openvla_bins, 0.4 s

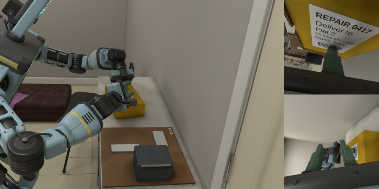R -52 -26 1239, 42 -35 84, 27 93 25, 36. L -76 -1 1446, 25 93 -27, 91 -12 41, 0. Base. Camera 717, 8 -90 -43

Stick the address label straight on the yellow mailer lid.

128 128 130 128 128 128 83 128 128 128 128 128 128 1 128 128 128
